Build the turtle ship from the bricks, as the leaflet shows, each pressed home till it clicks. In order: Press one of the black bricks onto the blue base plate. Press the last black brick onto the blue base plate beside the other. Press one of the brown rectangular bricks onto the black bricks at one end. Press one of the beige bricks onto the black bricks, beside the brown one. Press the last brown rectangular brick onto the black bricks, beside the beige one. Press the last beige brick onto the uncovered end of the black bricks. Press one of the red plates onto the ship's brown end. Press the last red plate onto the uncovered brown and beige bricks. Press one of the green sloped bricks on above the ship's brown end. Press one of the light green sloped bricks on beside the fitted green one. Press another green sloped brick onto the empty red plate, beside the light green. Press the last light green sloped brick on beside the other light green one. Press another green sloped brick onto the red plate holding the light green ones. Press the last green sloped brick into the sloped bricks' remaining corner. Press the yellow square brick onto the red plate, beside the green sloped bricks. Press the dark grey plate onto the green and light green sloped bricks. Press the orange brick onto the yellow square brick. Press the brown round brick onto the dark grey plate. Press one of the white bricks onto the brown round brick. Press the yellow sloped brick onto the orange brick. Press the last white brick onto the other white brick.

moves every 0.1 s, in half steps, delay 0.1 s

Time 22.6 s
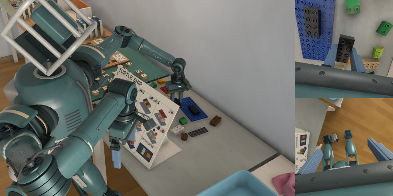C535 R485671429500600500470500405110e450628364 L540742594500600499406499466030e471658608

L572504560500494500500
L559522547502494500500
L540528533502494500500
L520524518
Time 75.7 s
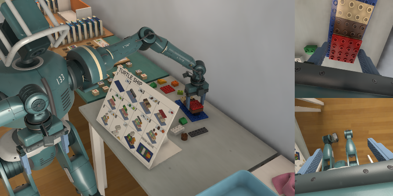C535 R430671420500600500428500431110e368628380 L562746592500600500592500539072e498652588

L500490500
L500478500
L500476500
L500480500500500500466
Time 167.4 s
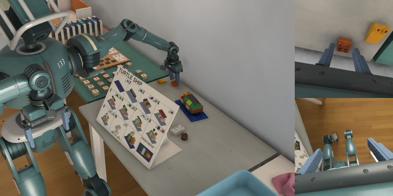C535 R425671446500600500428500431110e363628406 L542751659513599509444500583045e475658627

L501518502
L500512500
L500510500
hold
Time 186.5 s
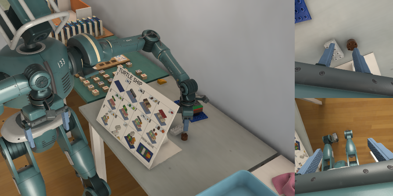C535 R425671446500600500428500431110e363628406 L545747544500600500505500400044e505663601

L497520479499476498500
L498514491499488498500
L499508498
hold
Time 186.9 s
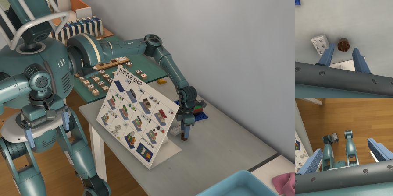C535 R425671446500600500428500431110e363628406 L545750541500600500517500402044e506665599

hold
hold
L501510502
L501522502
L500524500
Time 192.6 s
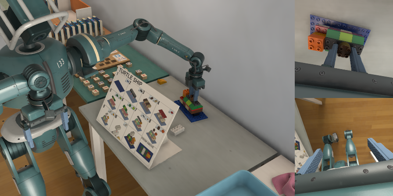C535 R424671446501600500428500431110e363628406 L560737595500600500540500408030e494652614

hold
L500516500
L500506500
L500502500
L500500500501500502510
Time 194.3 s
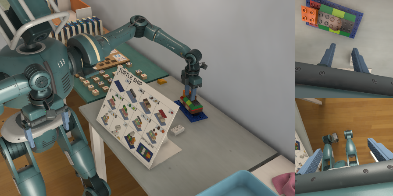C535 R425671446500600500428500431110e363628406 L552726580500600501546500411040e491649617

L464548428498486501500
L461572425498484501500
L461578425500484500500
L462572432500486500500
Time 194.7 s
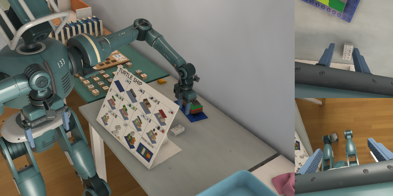C535 R425671446500600500428500431110e363628406 L543738564500600500556500417044e494652614

L471556448499488498500
L481540466499490498500
L491526481500494500500
L496516493
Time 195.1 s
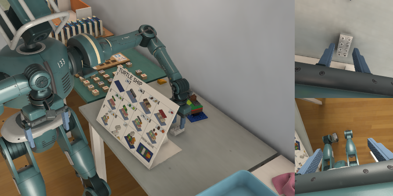C535 R425671446500600500428500431110e363628406 L538749554500600500562500422044e500657609

hold
L500502500
hold
hold
L500510500
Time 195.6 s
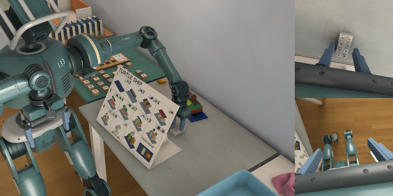C535 R425671446500600500428500431110e363628406 L538750554500600500563500422044e500658608

L501520502
L500522503
L498518501
L500514500
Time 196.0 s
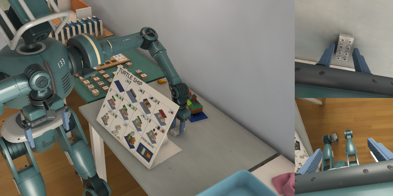C535 R425671446500600500428500431110e363628406 L538754554500600500563500422044e501660607

L500510500
hold
L500502500
L500500500500498500473
hold
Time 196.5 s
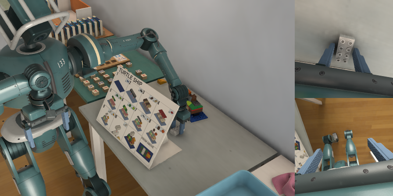C535 R425671446500600500428500431110e363628406 L538756554500600500563500422044e501660606

hold
hold
hold
hold
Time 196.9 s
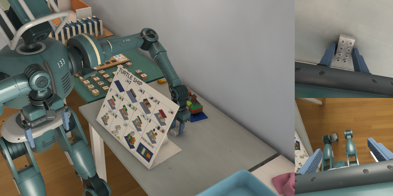C535 R425671446500600500428500431110e363628406 L537755554500600500563500423036e501660606

hold
hold
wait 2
L503486503500502500500
L506470510
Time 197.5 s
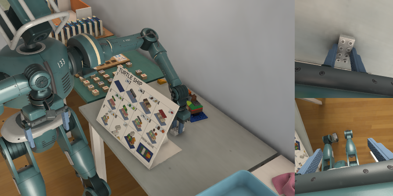C535 R425671446500600500428500431110e363628406 L537755554500600500563500422030e501660607

L515444529500504500500
L524424546498508501500
L530408559498512501500e465464539
L535400565500512500500e464470534
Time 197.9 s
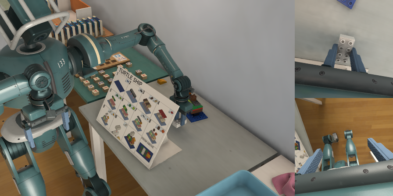C535 R425671446500600500428500431110e363628406 L541744559500600500560500420030e498655611

L532406562500512500500e467478529
L530420559501514502500e474488522
L531452560501514502500e484490512
L536482566500514500500e494496505
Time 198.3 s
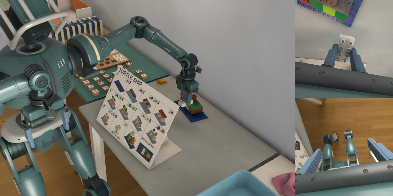C535 R425671446500600500428500431110e363628406 L548724573500600500552500415030e490650617

L541506578502514499500
L544516581502514499500
L534524566502512499500
L524524543500508500500
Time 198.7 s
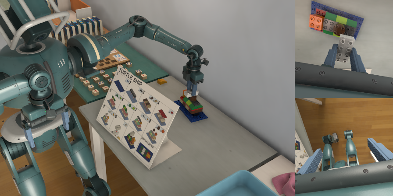C535 R425671446500600500428500431110e363628406 L556724589500600500543500410030e490650618

L513520521
L505516506502502499500
L501508502502502499500
hold
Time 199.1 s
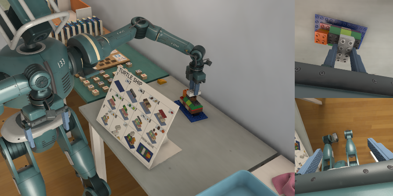C535 R425671446500600500428500431110e363628406 L560728594500600500539500408030e491651616

L500500500
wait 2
L500504500
L503506500
L502508499
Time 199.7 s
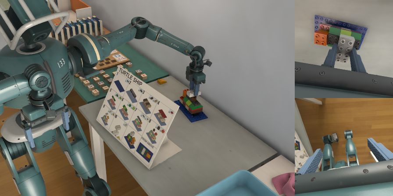C535 R425671446500600500428500431110e363628406 L560729595500600500539500408030e492651616

L499510498
L496510498
L499506498
L499510498
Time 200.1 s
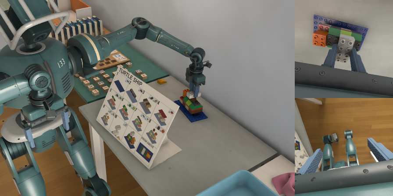C535 R425671446500600500428500431110e363628406 L560731594500600500539500408030e492651616

L500516500
L500520500
L500522500
L500526500
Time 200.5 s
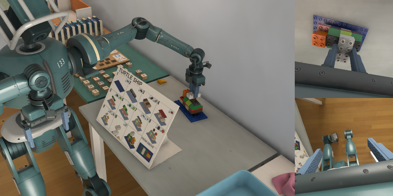C535 R424671446500600500428500431110e363628406 L560731594500600500539500408030e492651616

L500530500
hold
hold
L499516498500500503500
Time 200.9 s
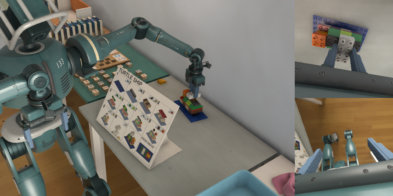C535 R424671446501600500428500431110e363628406 L560732594501600500539500408030e492651616

L499506498
L499502498
L500500500500500503510
L500498500500500500509
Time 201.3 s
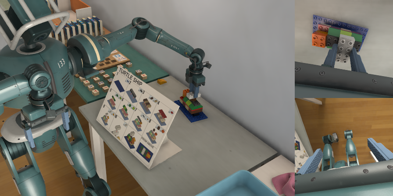C535 R425671446500600500428500431110e363628406 L560732594500600500539500408030e492651616

L500498500500500500500
hold
L500498500
L500486500
L497470503
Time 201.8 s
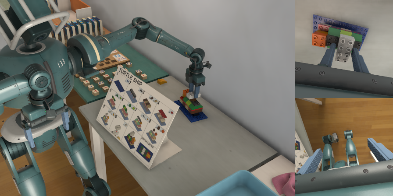C535 R425671446500600500428500431110e363628406 L560731594500600500539500408039e492651616

L484460512
L466458525502498499505
L440466547500496497500e433464542
L420478569502494496500e414460548
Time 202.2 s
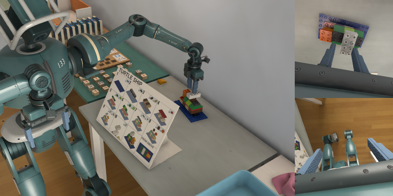C535 R425671446500600500428500431110e363628406 L556724597500600501540500408039e487647619

L419498578502492496500e413464541
L428516579502492496500e423470530
L436534585503492495500e435482522
L438548596503492495500e439490518
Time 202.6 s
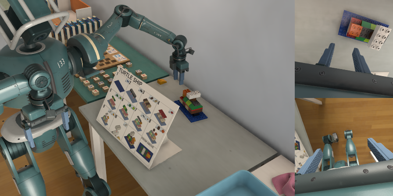C535 R425671446500600500428500431110e363628406 L540722612504600502545500411044e470640628

L443556605503492495500e452502515
L450556610503492495500e459514514
L458554610503492495500e471524512
L465554612503492495500e481536511
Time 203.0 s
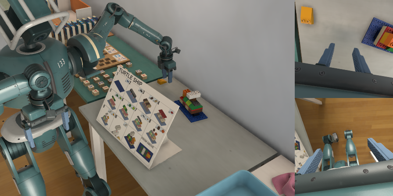C535 R425671446500600500428500431110e363628406 L528733634508600504550500413044e459640632

L477550608505492496500
L487546598505492496500
L495538576503492497500
L496530551503494497500
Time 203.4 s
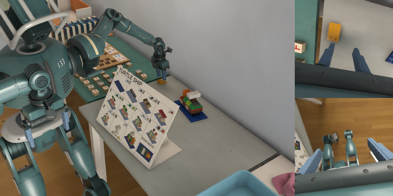C535 R425671446500600500428500431110e363628406 L522744657511599507555500417044e456648633

L500522524
L501516510
hold
hold
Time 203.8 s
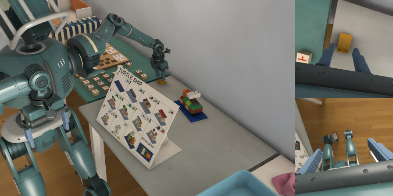C535 R425671446500600500427500431110e363628406 L522749664512599509557500418044e458654633

hold
L502510499
L500518497499498498500
L502520499
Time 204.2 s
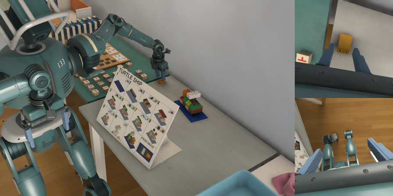C535 R425671446500600500428500431110e363628406 L522750665512599509557501418044e458654633

L500518500
L502514499
L500510500
hold
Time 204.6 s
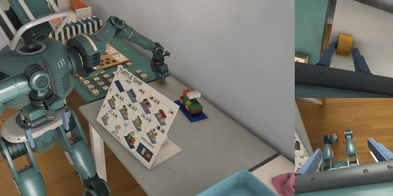C535 R425671446500600500428500431110e363628406 L522754664513599509558500418044e459657633

hold
L500500500500500500473
hold
hold
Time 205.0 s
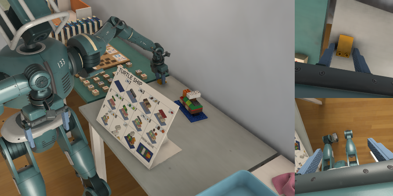C535 R425671446500600500428500431110e363628406 L522755664513599509558500418040e460657633

hold
hold
hold
L502488496
L507476486500494500500e494480500
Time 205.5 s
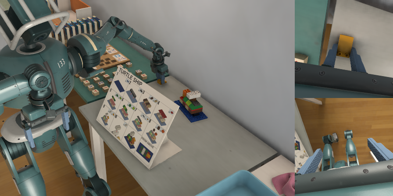C535 R425671446500600500428500431110e363628406 L522755664513599509558500418030e460657633

L518460466501482502500e506464498
L534448444501470502500
L545436427500456500500
L549430416499446498500e531444484
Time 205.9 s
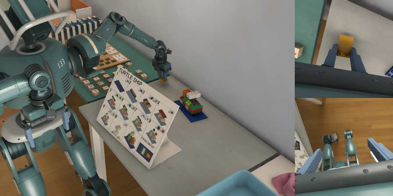C535 R425671446500600500428500431110e363628406 L527745656511599511570500429030e463646632

L549428413500442500500e530456482
L549428416500442500500e532468482
L547432420500440500500e534476481
L545440424497440500500e535490483
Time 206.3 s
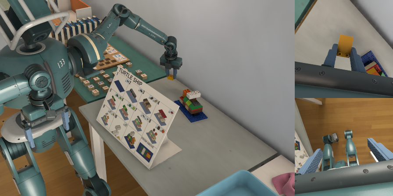C535 R425671446500600500428500431110e363628406 L537730637506599515593500464030e470638628

L545466424497442500500e547508481
L547490422500442500500
L547510420500442500500
L544518422500442500500
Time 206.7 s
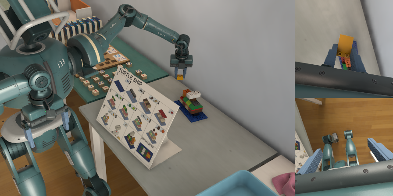C535 R425671446500600500428500431110e363628406 L546723623500599516600500501030e478640624

L532522443500452500500
L521524463499464498500
L510518484499480498500
L503512495
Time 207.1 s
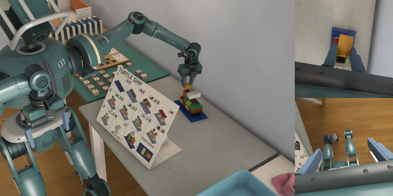C535 R425671446500600500428500431110e363628406 L553728609494599514593500537030e489646618

L502508499500498500500
hold
hold
hold
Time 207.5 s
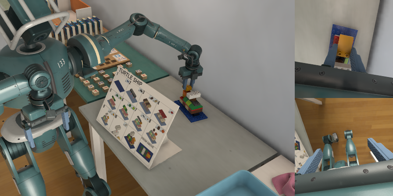C535 R425671446500600500428500431110e363628406 L554730609494599514592500539030e489647618

hold
L498502501
L497506500
L497508500
L500508500
L502508499
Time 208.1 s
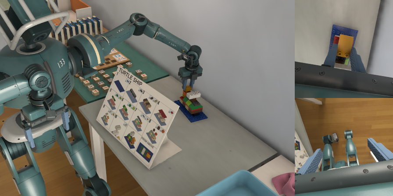C535 R425671446500600500428500431110e363628406 L553731609494599514592500539030e489647618

L502508499
L502510499
L500514500
L500518500
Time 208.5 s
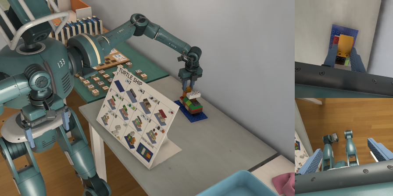C535 R425671446500600500428500431110e363628406 L553732609494599514592500539030e490647617

L500522500
L500524500
L500528500
L500532500
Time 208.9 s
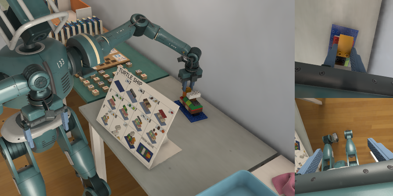C535 R424671446500600500428500431110e363628406 L553733609494599514592500539030e491648617

L500536500
hold
hold
L500518500
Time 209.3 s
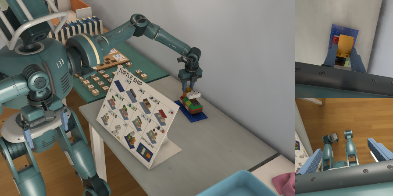C535 R424671446501600500428500431110e363628406 L553733609494599514592499539030e491648617

L500506500
L500502500
L500500500501502502510
L500498500501502502509
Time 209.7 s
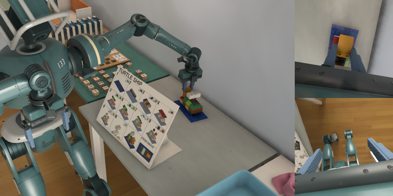C535 R425671446500600500428500431110e363628406 L554733609494599514592500539030e490647617

hold
L500500500
L500498500
L500486500
L497472500
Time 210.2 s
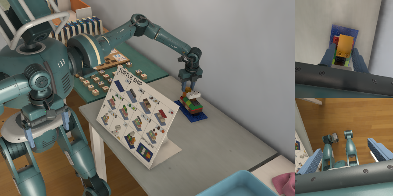C535 R425671446500600500428500431110e363628406 L553733609494599515592500538039e490647617

L483462502500502500500e475484517
L463458506499506498505e457472527
L430464508496514498500e435456535
L401476511496522498500e412446539
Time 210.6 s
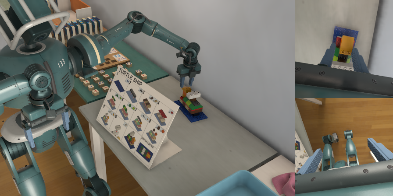C535 R425671446500600500428500431110e363628406 L550726609495599515593500536040e485644620

L390494511494528500500e410450533
L393512511494530500500e412460526
L391534512493532501500e419470520
L387548513493532501500e422478514
